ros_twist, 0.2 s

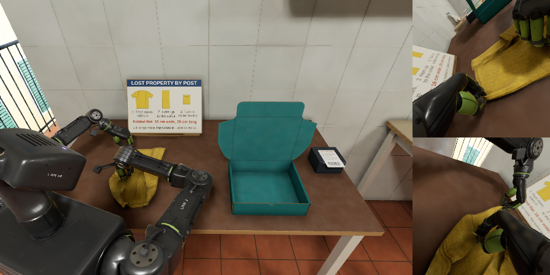R 412 179 825, 0 1 -100, 59 81 0, 0, tips 17 42 123, 23 56 125, 6 56 124, -13 51 122, -28 52 110. L 589 302 821, 1 -3 -100, -43 90 -3, 0, tips 16 -46 121, 21 -58 126, 4 -52 124, -13 -51 122, -28 -53 109. Base. Camera -115 -421 1572, 75 29 -60, 36 -93 -1

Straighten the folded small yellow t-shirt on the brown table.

right_twist: {linear: {x: 0.002, y: -0.022, z: 0.044}, angular: {x: -0.01, y: 0.00, z: -0.24}}
right_gripper: {position: 0.000}
right_thumb: {thumb_x: 0.000, thumb_y: 0.000, thumb_z: 0.000}
right_index: {index_x: 0.000, index_y: 0.000, index_z: 0.000}
right_middle: {middle_x: 0.000, middle_y: 0.000, middle_z: 0.000}
right_ring: {ring_x: 0.000, ring_y: 0.000, ring_z: 0.000}
right_little: {little_x: 0.000, little_y: 0.000, little_z: 0.000}
left_twist: {linear: {x: 0.006, y: -0.025, z: 0.051}, angular: {x: 0.16, y: 0.11, z: 0.00}}
left_gripper: {position: 0.000}
left_thumb: {thumb_x: 0.000, thumb_y: 0.000, thumb_z: 0.000}
left_index: {index_x: 0.000, index_y: 0.000, index_z: 0.000}
left_middle: {middle_x: 0.000, middle_y: 0.000, middle_z: 0.000}
left_ring: {ring_x: 0.000, ring_y: 0.005, ring_z: 0.000}
left_little: {little_x: 0.000, little_y: 0.005, little_z: 0.000}
cmd_vel: {linear: {x: 0.000, y: 0.000}, angular: {z: 0.00}}
